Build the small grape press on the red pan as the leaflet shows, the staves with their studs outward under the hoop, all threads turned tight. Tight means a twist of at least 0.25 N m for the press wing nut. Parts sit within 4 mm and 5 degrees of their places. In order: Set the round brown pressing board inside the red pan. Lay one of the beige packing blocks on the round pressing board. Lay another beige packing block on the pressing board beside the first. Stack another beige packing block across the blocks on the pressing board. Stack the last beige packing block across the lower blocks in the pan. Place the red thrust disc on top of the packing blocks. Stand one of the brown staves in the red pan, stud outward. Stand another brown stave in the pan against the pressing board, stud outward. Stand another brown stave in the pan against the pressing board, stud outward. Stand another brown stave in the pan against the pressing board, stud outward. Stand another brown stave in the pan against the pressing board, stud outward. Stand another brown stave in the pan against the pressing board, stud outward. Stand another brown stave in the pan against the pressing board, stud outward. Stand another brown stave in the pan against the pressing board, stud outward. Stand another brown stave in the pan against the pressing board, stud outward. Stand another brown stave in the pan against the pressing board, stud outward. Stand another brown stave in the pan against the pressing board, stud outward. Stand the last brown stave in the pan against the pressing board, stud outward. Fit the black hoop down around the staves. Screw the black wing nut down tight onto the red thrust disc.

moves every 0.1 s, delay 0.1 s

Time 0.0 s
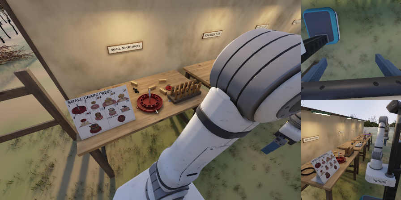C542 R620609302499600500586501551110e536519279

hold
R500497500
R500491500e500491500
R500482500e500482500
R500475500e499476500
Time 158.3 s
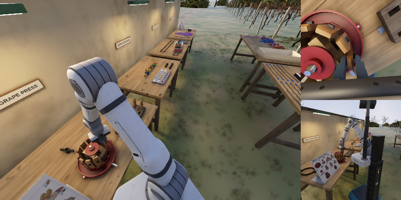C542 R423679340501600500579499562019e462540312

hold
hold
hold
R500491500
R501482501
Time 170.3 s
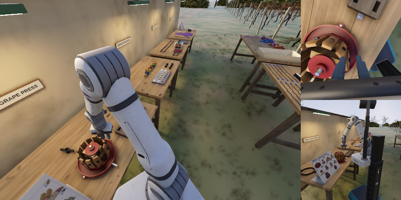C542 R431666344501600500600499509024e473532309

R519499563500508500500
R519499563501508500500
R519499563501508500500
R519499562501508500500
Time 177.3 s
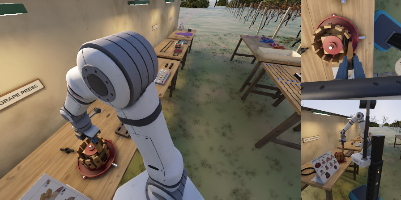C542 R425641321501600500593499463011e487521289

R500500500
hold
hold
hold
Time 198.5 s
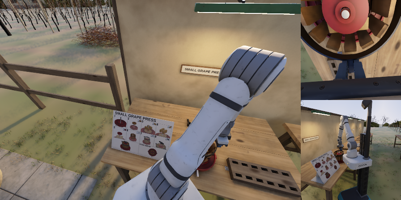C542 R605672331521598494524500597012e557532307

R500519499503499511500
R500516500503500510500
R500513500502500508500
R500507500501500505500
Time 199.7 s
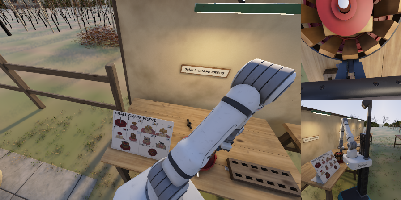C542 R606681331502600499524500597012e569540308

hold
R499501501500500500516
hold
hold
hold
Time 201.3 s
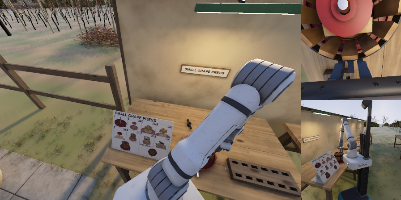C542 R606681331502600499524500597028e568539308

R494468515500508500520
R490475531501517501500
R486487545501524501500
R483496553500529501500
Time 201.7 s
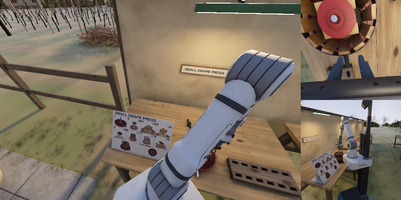C542 R604669337502600499536500593038e560533307

R481500556500531501500
R481503556501531501500
R482506556501531501500
R483515554501530500500
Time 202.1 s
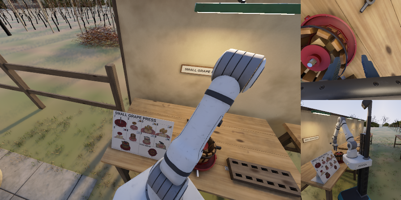C542 R597668359501600499571500570048e556537318

R483524553501529500500
R483530551501528500500
R484532549501528501500
R486535544502525501500
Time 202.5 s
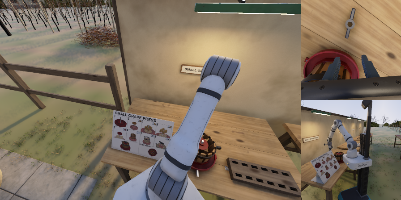C542 R590677381501600499593500536048e555546333

R489538537502521500500
R493534523501513500500
R497526510501506500500
R500513502
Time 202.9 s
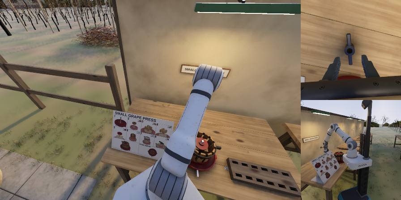C542 R585692396500600499600500507048e556560345

hold
R500500500500500500500
hold
hold
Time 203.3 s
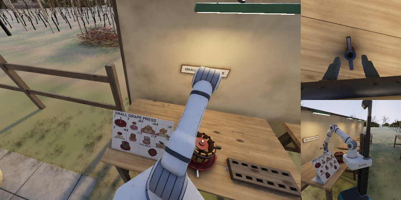C542 R585695397500600500600500505048e557562347

R499505498
R498513497
R499524497
R500531499
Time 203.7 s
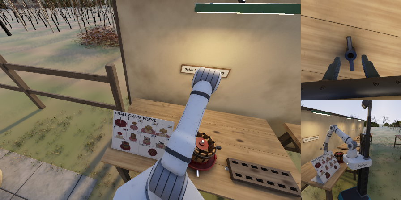C542 R584697396500600500600500506048e557564348

R500528500
R500519500
R500508500
hold
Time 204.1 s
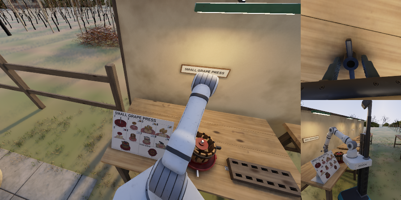C542 R584708396500600500600500506048e559571351

hold
R500500500500500500460
R500500500500500500460
R500500500500500500460
R500499500500500500460
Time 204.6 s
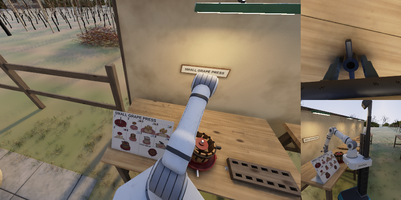C542 R584709396500600500600500506041e559572352

hold
hold
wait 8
R500489500
R500477497500498500500
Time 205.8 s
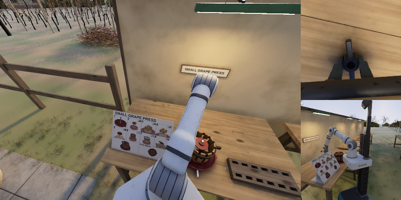C542 R584709396500600500600500506031e559572352

R500461489500492500500
R499451479500485500500
R499447470500477500500
R498450463499472500500
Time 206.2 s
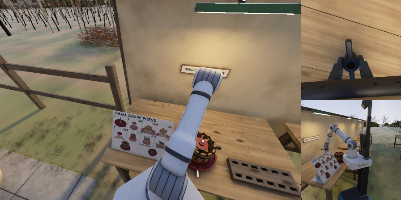C542 R584695392500600500599500516031e557560345

R498453460499469500500
R498454459499468500500
R498459457500467500500
R499465455500466500500
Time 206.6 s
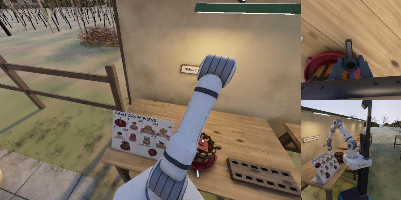C542 R583676377500600500583500555031e552542330

R499472453500464500500
R498478452499463500500
R498481452499463499500
R498483453499463499500
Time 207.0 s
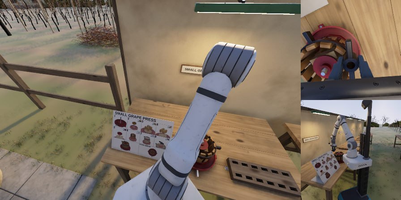C542 R583664358500600501546500589031e547530314

R499488457500466500500
R499495463500472500500
R500506475499481500500
R499513487499489500500
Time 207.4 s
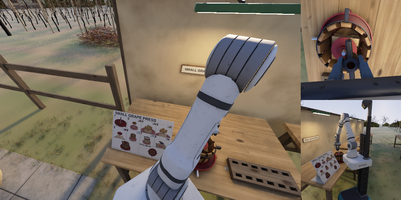C542 R582659340500600501501499600031e543524302

R500511496
hold
hold
hold
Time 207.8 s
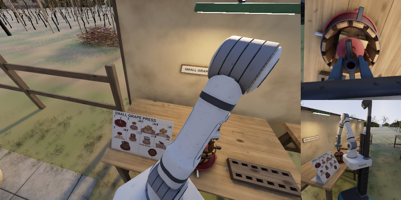C542 R582663337500600500491500600031e545525302

R500504500
R500509500
R499510500
R500507500500501500500
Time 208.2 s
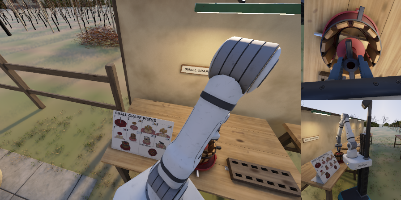C542 R582665337500600500491500600031e546526303

R500504500500512500500
R500501500500525500500
R500500499500540500500
R500500499500550500500
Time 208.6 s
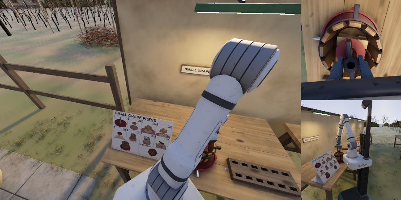C542 R582667337500600500508500600031e548527305

R500500499500555501500
R500500499500556501500
R499500499501556501500
R499501499501556500500
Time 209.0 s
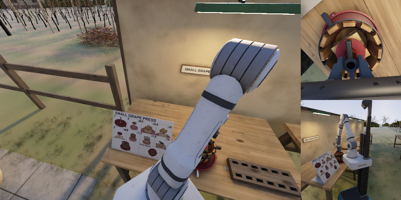C542 R582667337500600500573500568031e548527305

R499501499501556500500
R499501499501557500500
R499501499501557500500
R499501499501556500500
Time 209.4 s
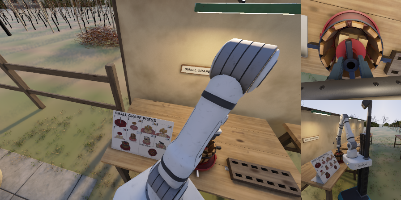C542 R582667337500600500600500495031e548527305

R499501499501556500500
R499501499501556500500
R499501499501555500500
R499501499501552500500
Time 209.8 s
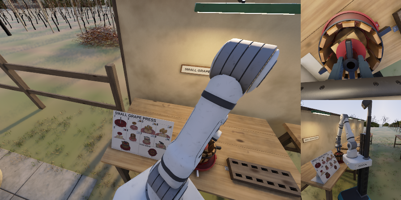C542 R582667337501600500566500425031e548527305

R499501499501540500500
R499500500501527500500
R499500500501514500500
hold
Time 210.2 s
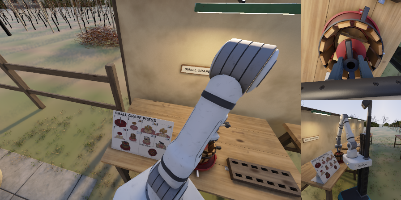C542 R582667337501600500514500401031e548527305

hold
R499501500501500500511
hold
hold
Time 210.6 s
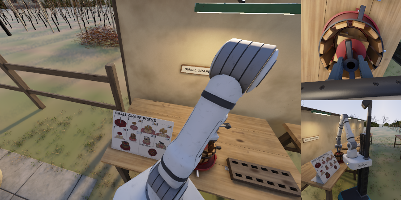C542 R582667337501600500509500400031e548527305

hold
R500499500
R500492500
R500484500
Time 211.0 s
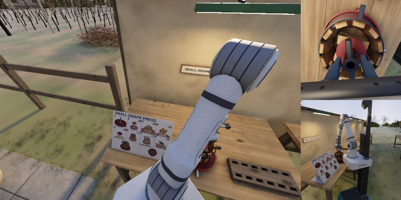C542 R582667337501600500509500400042e548527305

R499478498
R498478495500500500460
R493485485500500500460
R489495477500500500460
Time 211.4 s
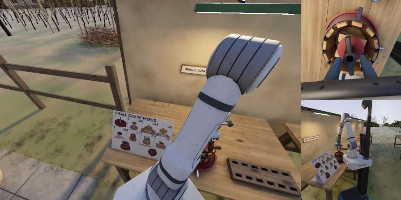C542 R581660336501600501509500400042e542524300

R490504477500500501462
R494511485
R497516493499500500500
R499517498
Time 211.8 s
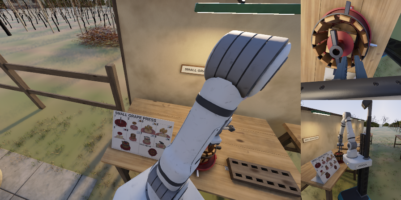C542 R578660328500600501509501400011e540522296

R499511500
hold
hold
hold
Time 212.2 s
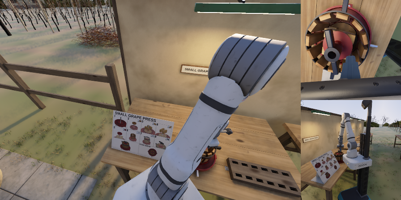C542 R577665327501600500509500400000e543524299

R494500505500497500500
R488500512500495500500
R485500527500492500500
R490501539500490500500
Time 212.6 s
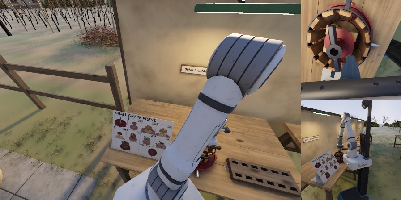C542 R575665329501600500512500401000e542524300

R507501542500489500500
R525501536500488501500
R540500518501488501500
R545500498501488500500
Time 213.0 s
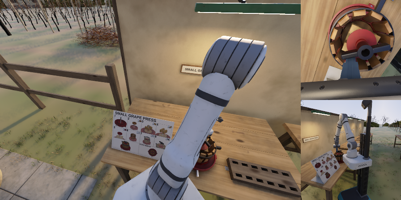C542 R577665344501600500527499404000e545527308

R536500476501488499500
R521500462500488499500
R499501457500489500500
R480501461499489500500
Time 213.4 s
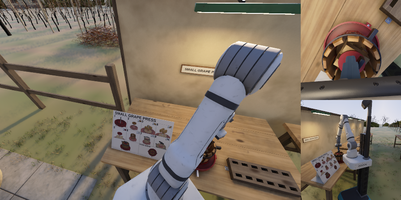C542 R591666338500600501543501410000e552529304

R463501477499488500500
R456501496499488500500
R461501518500488500500
R473501534500488500500
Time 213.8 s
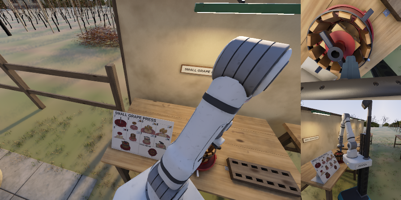C542 R579666328500600500558500418000e545525300

R494500543500488500500
R514500542500488500500
R534500528500488501500
R543501510501489500500
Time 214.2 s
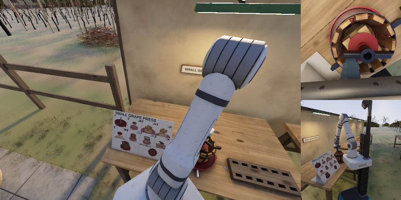C542 R575666343501600500571499429000e544527307

R542501487501489500500
R531500469500488500500
R512500458500488500500
R491501457500488499500
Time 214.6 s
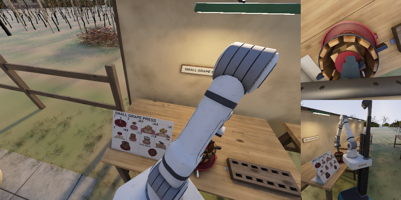C542 R590667340499600500582501442000e552530306

R470501468500488499500
R458501485499488499500
R457500508499488500500
R465500526500488500500
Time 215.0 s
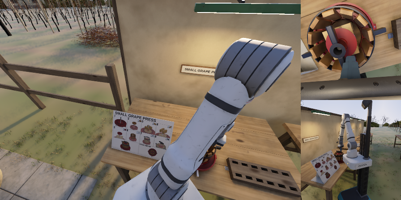C542 R581667328500600501590500457000e547525300

R483501539500489501500
R503501544500489501500
R525501536500488501500
R539500522500488500500
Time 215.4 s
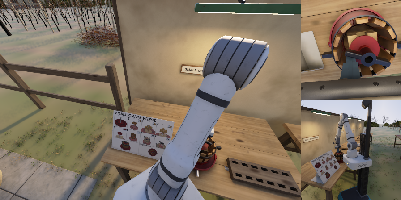C542 R574667341500600500596500472000e544527307

R543500498500489500500
R539500479501488499500
R522501463501488500500
R503500456500488499500
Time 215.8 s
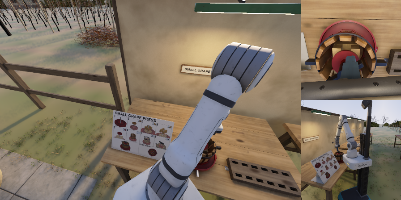C542 R589668342500600500599500489000e552530308

R480501461499488499500
R464501474499488499500
R457501496500488500500
R459500516500488501500
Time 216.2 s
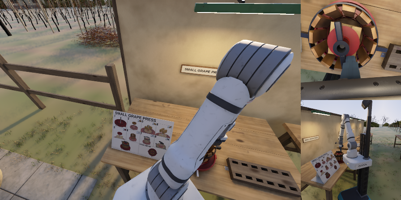C542 R584668328500600500600500506000e549526301

R473500533500489500500
R489501541499490500500
R502501536500492500500
R508500524500494501500
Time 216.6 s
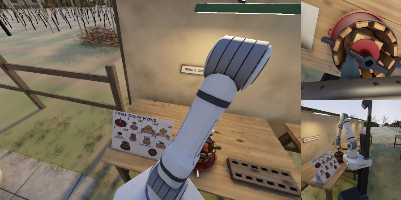C542 R573668338501600500598499522000e544526307

R507499511
R503500503501499500500
hold
hold
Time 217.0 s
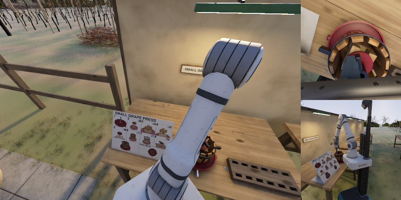C542 R575668344500600500596500527000e545528310

hold
hold
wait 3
R498491498
R498482496500500500540
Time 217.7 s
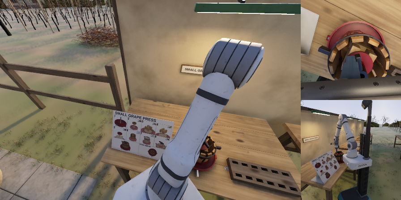C542 R575668344500600500596500527000e544527309

R505481491500500500540
R513487486500500500540
R519494484500500500540
R519499484499500500532
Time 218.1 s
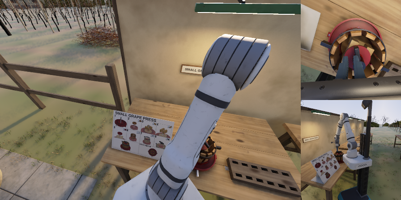C542 R577662341500600501596500527016e542525304

R513500490
hold
R500500500
hold
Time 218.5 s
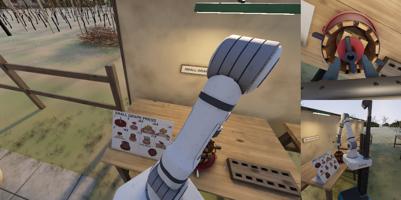C542 R582661337500600500596500527048e544525302

hold
hold
R500502500500496500500
R500506500500493500500
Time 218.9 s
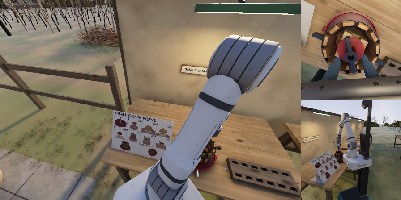C542 R582662337500600500596500528048e544525302

R501513500500493500500
R500518500
R500518501
R500515500500499500492
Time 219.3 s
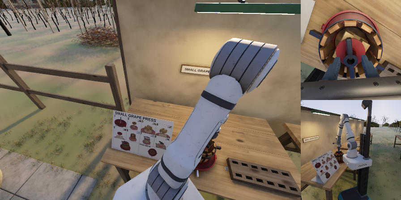C542 R582667337500600500594500535048e547527305

R500508500
R500503500
R500500500501500500492
hold
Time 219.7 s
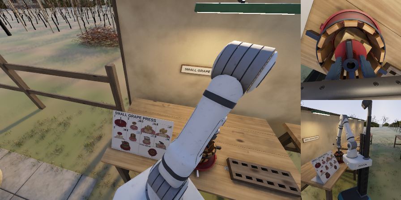C542 R582670337500600500593500536035e550529307

R500500500500500500492
hold
hold
R500500500500502500500
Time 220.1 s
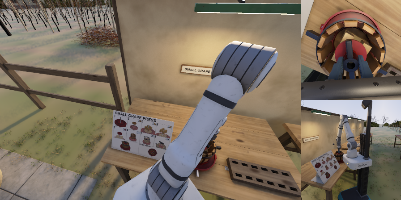C542 R582670337500600500593500536032e550529307

R500500500500512500500
R500500500500525500500
R500500500500539500500
R500500500500549500500
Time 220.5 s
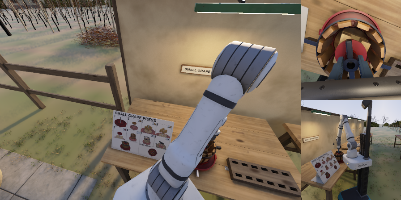C542 R582670337500600500599500513032e550529307

R500500500500554500500
R500500499500556500500
R500500499501556500500
R500500499501556500500
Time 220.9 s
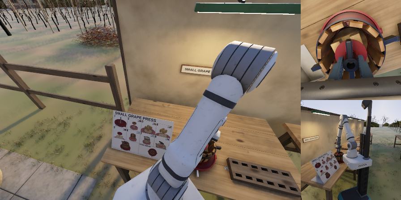C542 R582671337500600500574500433032e550529307

R500500499501556501500
R500500499501556501500
R500500499501554501500
R500500499501551501500
